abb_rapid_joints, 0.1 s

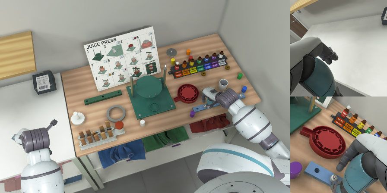R joints -40 23 56 123 36 -66 24, 179 -716 47, 1 0 -100, 66 -75 0, 13, tips 21 34 153, 23 81 155, 8 54 92. L joints 69 13 -48 86 27 -94 45, 808 -34 291, 0 0 -100, -100 0 0, 119, tips 21 14 152, 30 -130 154, 6 -130 154. Torso joints 568. Base. Camera 157 163 1406, 23 -48 -84, -91 -41 -1
T_ROB_R: MoveAbsJ [-39.8,22.7,56.2,122.5,36.1,-66.1,23.7], vmax, fine, tool0;
T_ROB_R: g_MoveTo 13.0;
T_ROB_R: Set_thumb [21.0,34.2,153.2];
T_ROB_R: Set_index [23.2,81.5,154.7];
T_ROB_R: Set_middle [8.1,53.8,92.5];
T_ROB_L: MoveAbsJ [69.1,12.7,-48.1,85.7,26.7,-94.0,45.2], vmax, fine, tool0;
T_ROB_L: g_MoveTo 119.0;
T_ROB_L: Set_thumb [21.4,13.5,151.9];
T_ROB_L: Set_index [29.9,-129.7,153.6];
T_ROB_L: Set_middle [5.8,-130.2,154.5];
Set_torso [567.7];
Set_base [0.0,0.0,0.0];

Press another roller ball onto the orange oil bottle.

T_ROB_R: MoveAbsJ [-39.3,22.1,55.2,121.6,35.1,-64.8,23.2], vmax, fine, tool0;
T_ROB_R: g_MoveTo 12.9;
T_ROB_R: Set_thumb [20.8,34.0,153.2];
T_ROB_R: Set_index [23.1,81.2,154.9];
T_ROB_R: Set_middle [8.0,53.9,92.6];
T_ROB_L: Set_thumb [21.3,13.5,151.9];
T_ROB_L: Set_index [30.0,-129.5,153.6];
T_ROB_L: Set_middle [5.8,-130.1,154.5];
Set_base [0.0,0.1,0.0];
